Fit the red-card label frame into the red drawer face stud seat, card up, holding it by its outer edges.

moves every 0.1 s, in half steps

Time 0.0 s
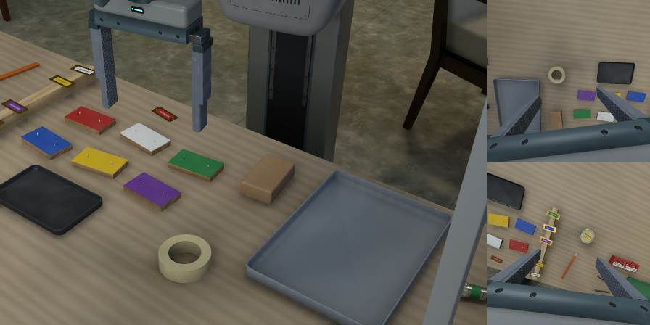C536 R370625536500600500408500540128e384548620 L476626441500600500408500540128e553573476

R502498502 L504498502500500500491
L503500506500502500500
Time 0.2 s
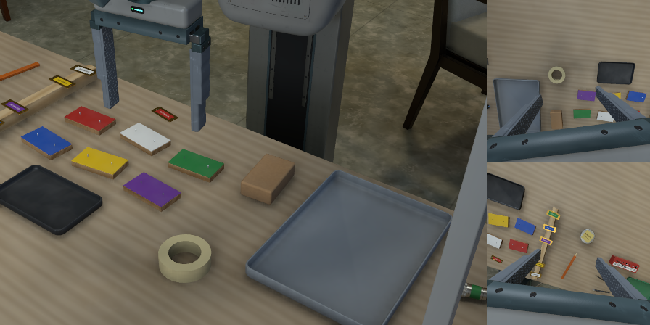C536 R369625536500600500408500540128e383548620 L476626441500600500408500540119e553573476

L503502512500506500486
R504498500 L501506526500516500500
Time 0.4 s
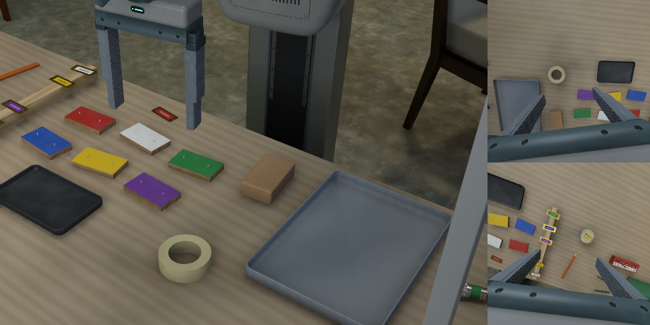C536 R369625536500600500408500540128e383548620 L476626442500600500409500541109e553573475

L499512544500526500491
R504496500 L497520566500540500500
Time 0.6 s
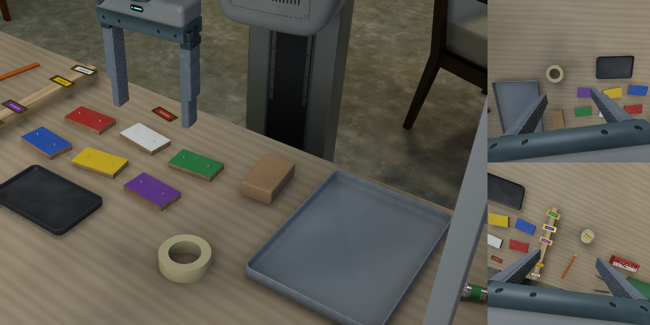C536 R370625536500600500408500540128e383548620 L475627446500600500413500549100e554573475

L496526586500552500490
L494536606500564500500e521514490
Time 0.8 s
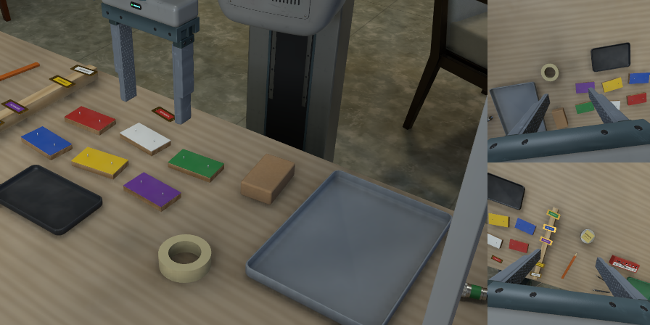C536 R370625536500600500408500540128e383548620 L475630453500600499421501561090e556574474

L494542626502574500491e515514492
L492550640502580500500
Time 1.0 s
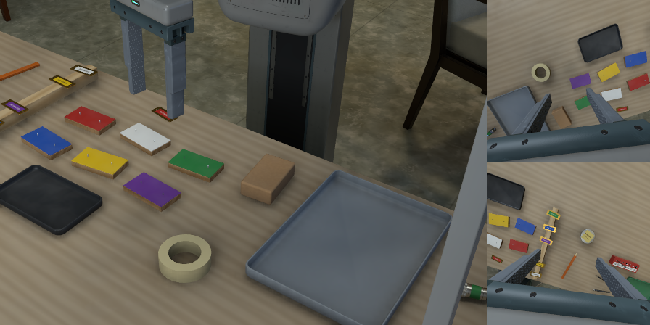C536 R370625536500600500408500540128e383548620 L474634463500600499436501577081e558574473

L493554648502584500491
L491558650502586500500
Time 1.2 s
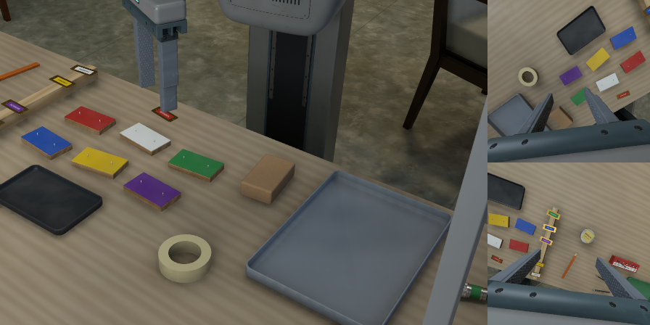C536 R370625536500600500408500540128e383548620 L473637472500600499451501587072e558576473

L491560650502588500490
L491564650502588500500e460536499
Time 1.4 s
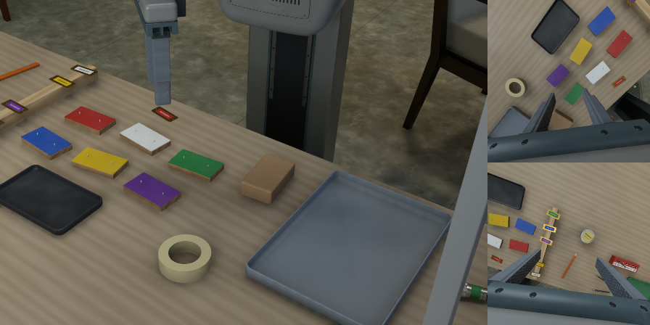C536 R370625536500600500408500540128e383548620 L473642484500600499474501597062e557579472

L491566650502588500491e451538503
L491570648502586500500e441538507
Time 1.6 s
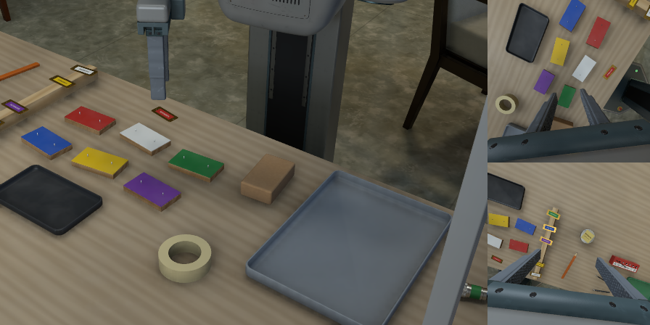C536 R370625536500600500408500540128e383548620 L472648497500600499499501600053e553581473

L491572646502586500491
L492578640502582500500
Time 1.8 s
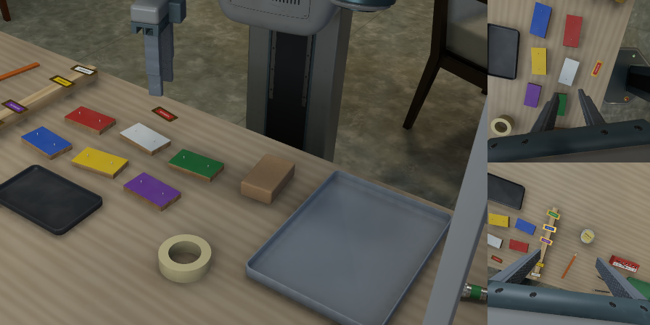C536 R369625536500600500408500540128e384548620 L470656512500600499530501595044e548584473

L493582636502576500500
L494582622502564500500
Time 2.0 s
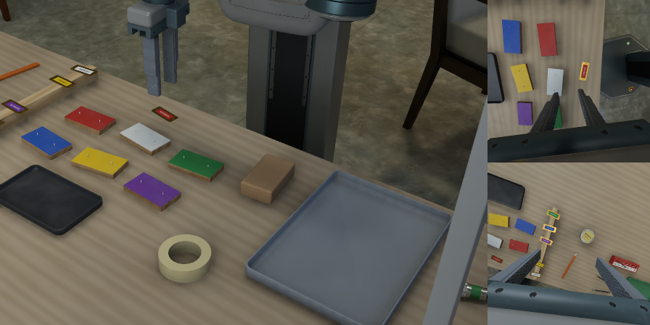C536 R369625536500600500408500540128e384548620 L470663523500600499550501587044e541589475

L494580604502554500500
L497574580502540500500
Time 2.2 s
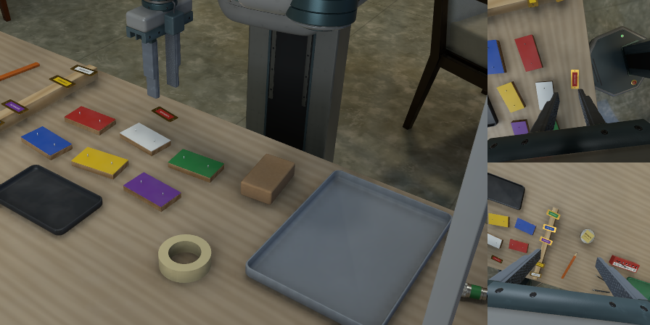C536 R369625536500600500408500540128e384548620 L469669531500600500563500578044e535593477

L499568558502528500497
L500554536500516500500
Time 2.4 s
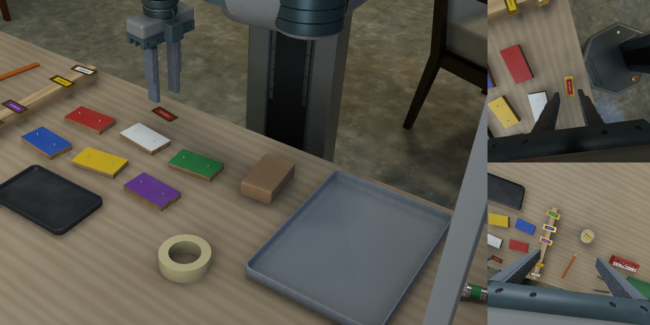C536 R369625536500600500408500540128e384548620 L469675536500600500569500573041e531598478

L502540518
L503524508
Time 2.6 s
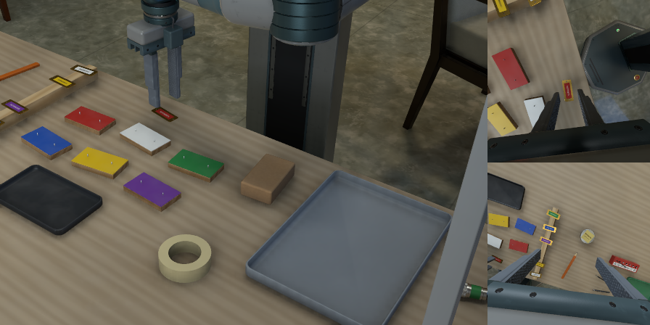C536 R370625536500600500408500540128e384548620 L469679537500600500570500571041e529600479

hold
hold
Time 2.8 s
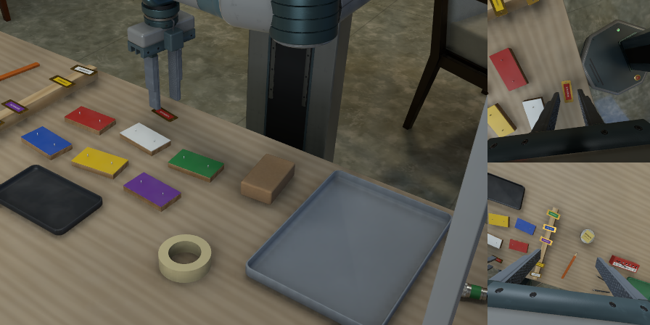C536 R370625536500600500408500540128e384548620 L469679538500600500570500571041e529601479

hold
hold
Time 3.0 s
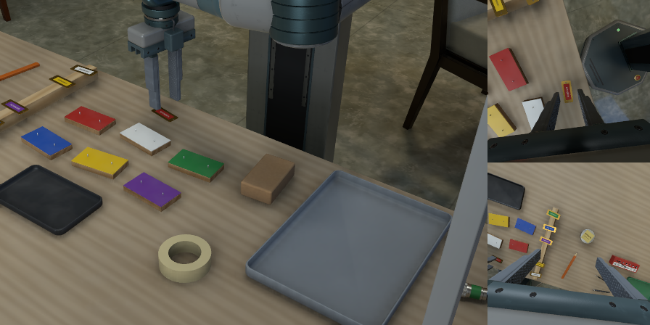C536 R370625536500600500408500540128e384548620 L469680538500600500570500571041e529601479

hold
hold
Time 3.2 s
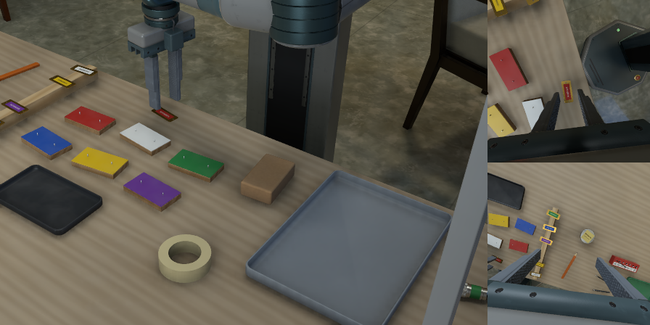C536 R369625536500600500408500540128e384548620 L469680538500600500570500571041e529601479

L504496500
hold
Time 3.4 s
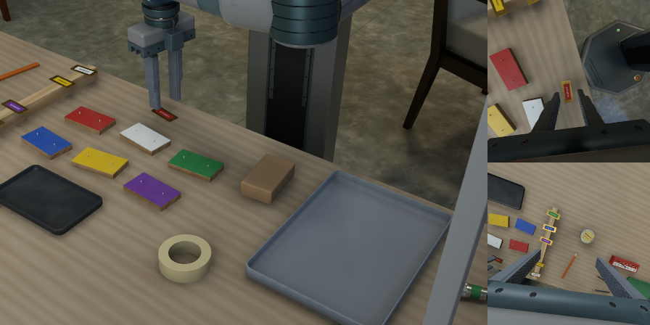C536 R369625536500600500408500540128e384548620 L469679538500600500570500571041e529601479

hold
hold
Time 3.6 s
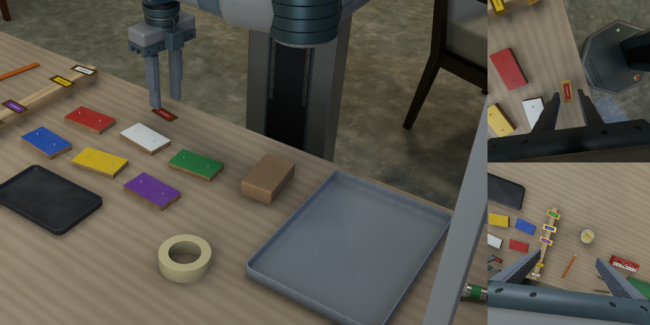C536 R370625536500600500408500540128e384548620 L469679538500600500570500571041e529601479

L502500500500500500497
L500510500
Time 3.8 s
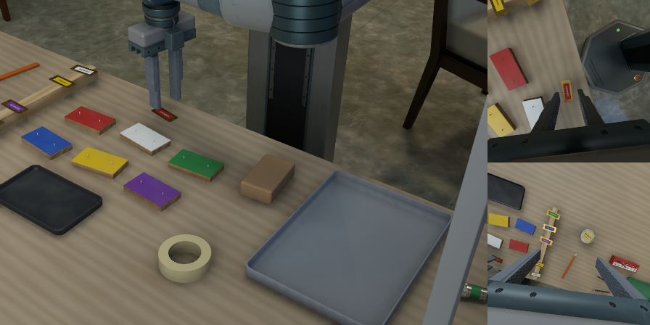C536 R370625536500600500408500540128e384548620 L469679537500600500570500571038e529601479

L498520498e500512498
L496530498502502502497e498514502
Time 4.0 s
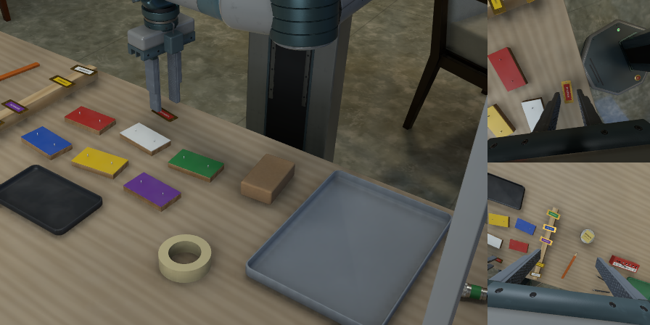C536 R370625536500600500408500540128e384548620 L469681537500600500570500571035e529602479

L498532498e498518502
L500528500500502500497e496522502
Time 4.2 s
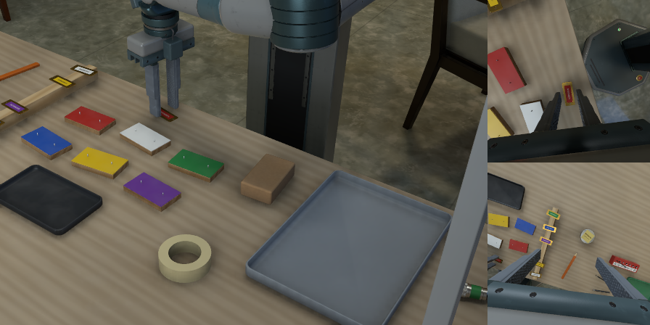C536 R369625536500600500408500540128e384549620 L468684537500600500571500571032e529603479

L502522500500500500500e496520502
hold
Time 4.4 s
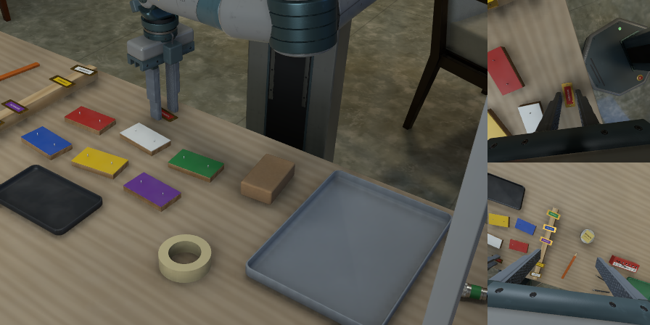C536 R370624536500600500408500540128e384548620 L468686537500600500571500571032e529605479

hold
hold
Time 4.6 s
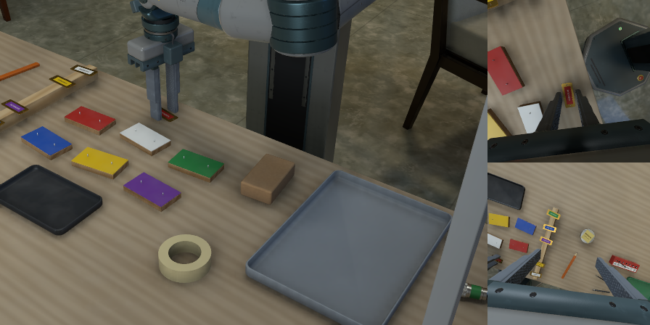C536 R370625536500600500408500540128e384548620 L468686537500600500571500571032e529605479

L502504500500500500497
hold
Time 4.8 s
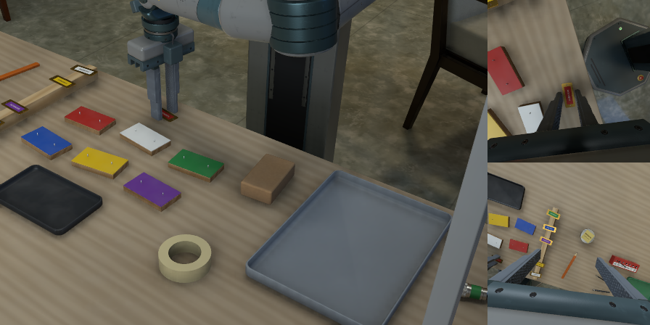C536 R370625536500600500408500540128e384548620 L468686537500600500571500571030e529605479

L502504500500500500497
hold
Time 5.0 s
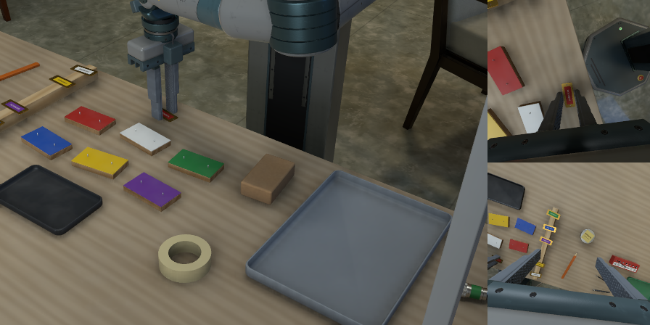C536 R370625536500600500408500540128e384548620 L468686537500600500571500571027e529605479

L502504500500500500497
hold
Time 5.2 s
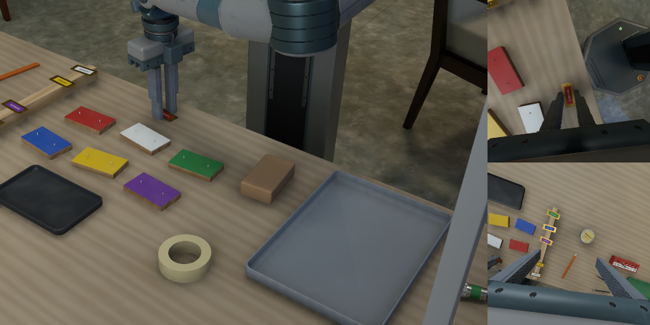C536 R370625536500600500408500540128e384548620 L468686537500600500571500571025e529605479

L502504502500500500497
hold
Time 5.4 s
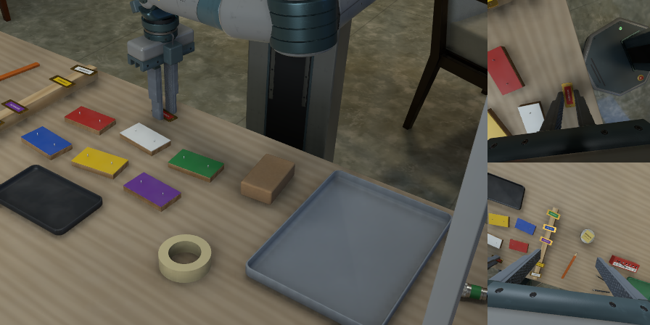C536 R370625536500600500408500540128e384548620 L468686537500600500571500571024e529605479

hold
hold
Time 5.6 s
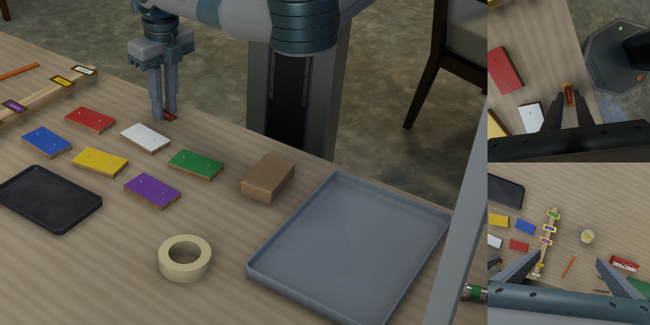C536 R370625536500600500408500540128e384548620 L468686537500600500571500571024e529605479

L502498502
L500488500
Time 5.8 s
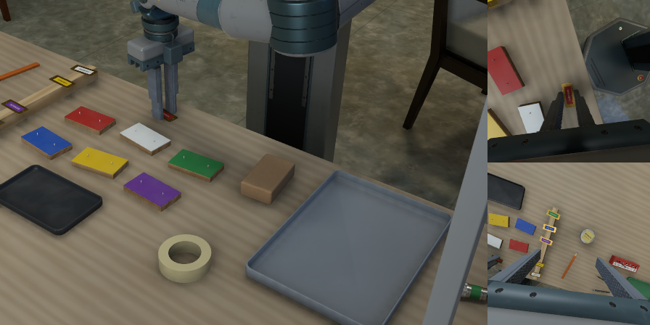C536 R370625536500600500408500540128e384548620 L468686537500600500571500571024e529605479

L492474499500498500500
L480458496500496500500
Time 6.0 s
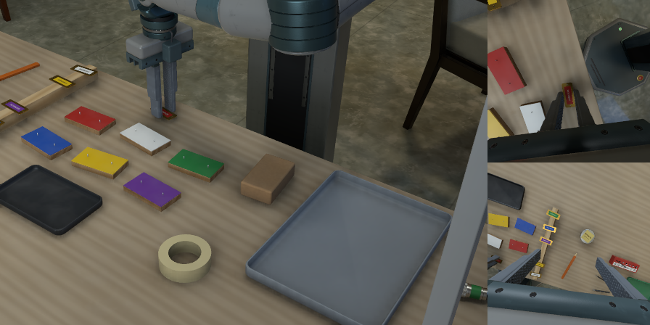C536 R369625536500600500408500540128e384548620 L467684537500600500570500571024e528604479

L461450490500492500500
L443452485500488500500
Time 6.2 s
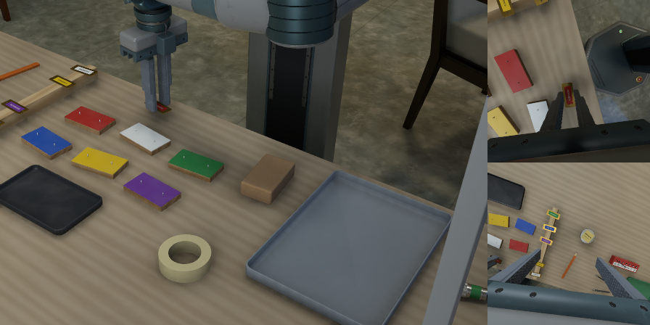C536 R370625536500600500408500540128e384548620 L464680536500600500569500573024e527602480

L426458479500486500500
L418468479500484502500
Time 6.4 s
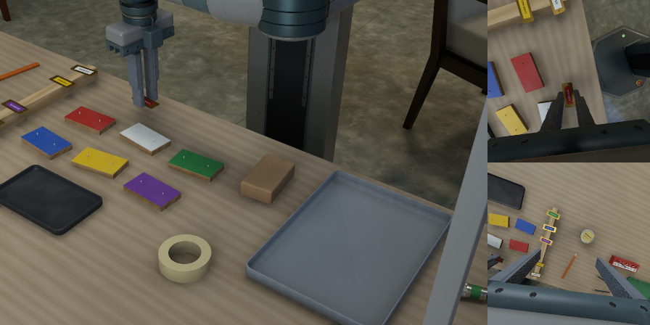C536 R370625536500600500408500540128e384548620 L458677534501600500566499575024e525600482

L412480476500482502500
L410490476500482502500
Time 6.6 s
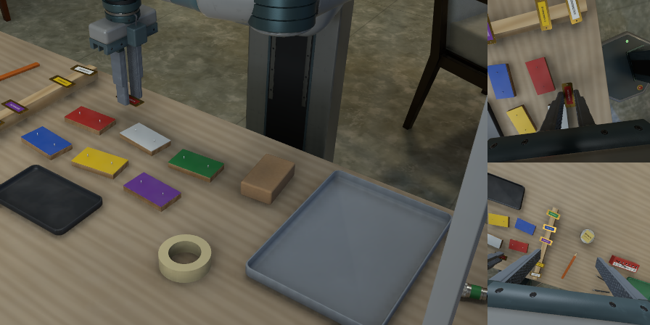C536 R369625536500600500408500540128e384548620 L452675533500600500563499578024e521599484

L410500476500482502500
L414510478500484502500
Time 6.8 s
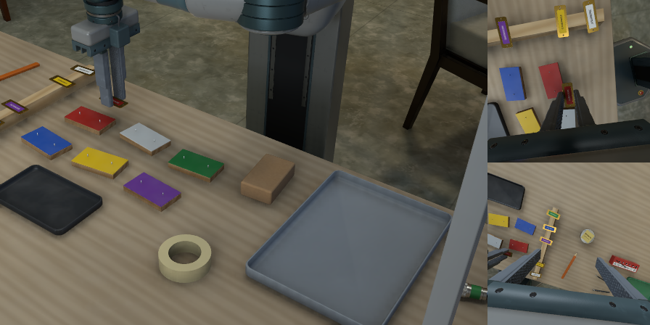C536 R370625536500600500408500540128e384548620 L442675530500600501557499582024e517600487

L428518482500486502500
L444526483498490502500
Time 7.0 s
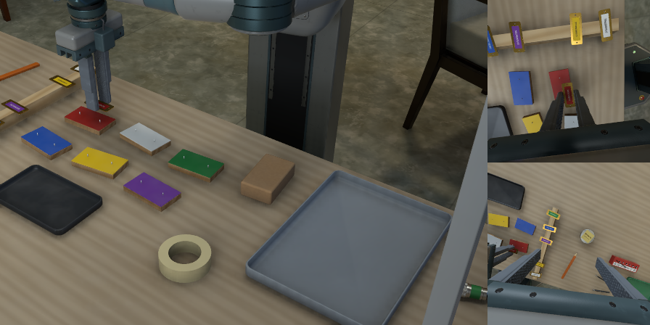C536 R369625536500600500408500540128e384548620 L436677529501600501554499584024e513602490

L465526490498492502500e473514521
L480522496
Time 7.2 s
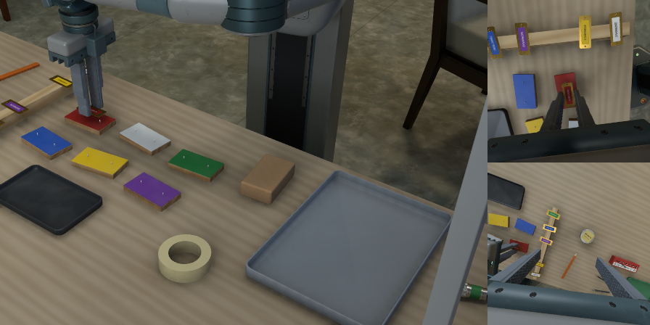C536 R369625536500600500408500540128e384548620 L433679528501600501552499585024e510603492

hold
L500506500
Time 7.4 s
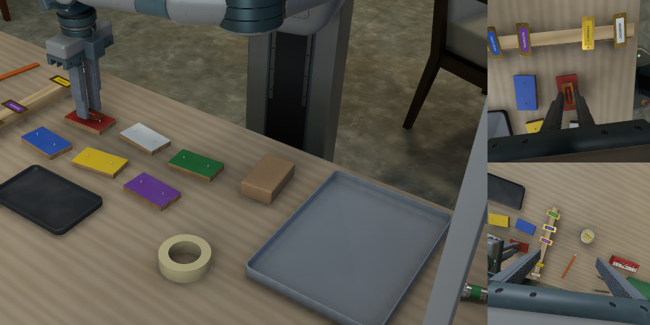C536 R370625536500600500408500540128e384548620 L432680527500600500552500586024e510604493

L502500500
hold
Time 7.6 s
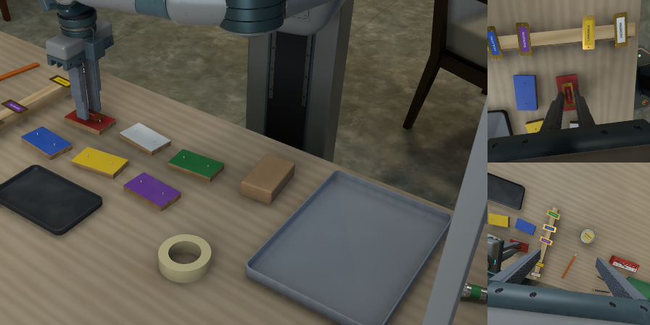C536 R370625536500600500408500540128e384548620 L432681527500600500552500585024e510604493

hold
L502500502
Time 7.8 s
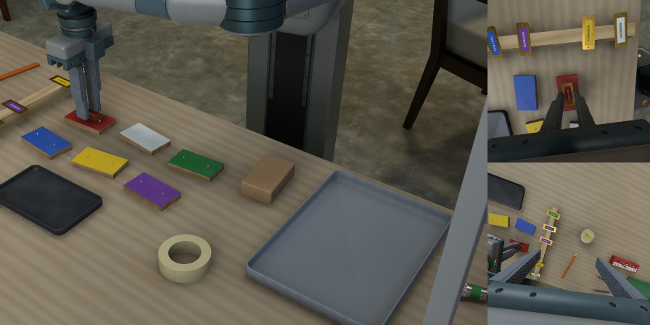C536 R370625536500600500408500540128e384548620 L432681527500600500552500585024e510604492

L502504500
L502506500
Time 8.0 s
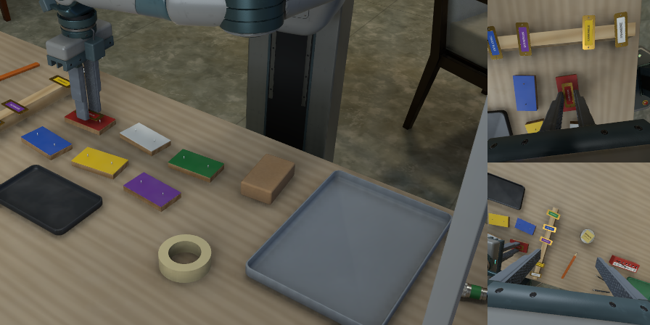C536 R370625536500600500408500540128e384548620 L432681527500600500552500585024e510604492

L504506500
hold
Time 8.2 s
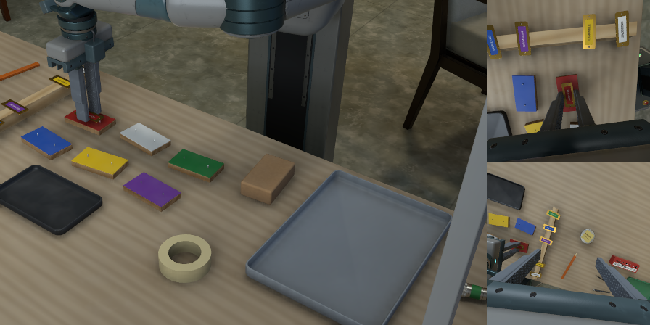C536 R369625536500600500408500540128e384548620 L432682527500600500552500585024e510605492

L504502502
hold
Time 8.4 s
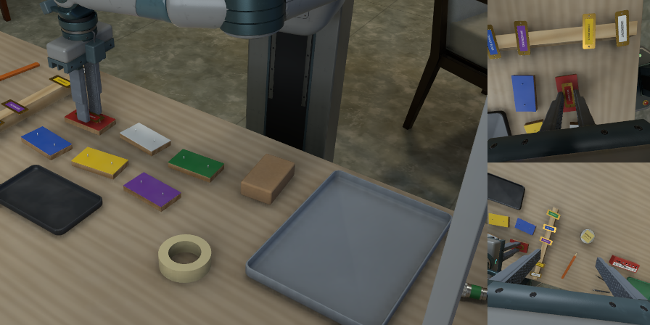C536 R370625536500600500408500540128e384548620 L432682527500600500552500585024e510605492

hold
hold
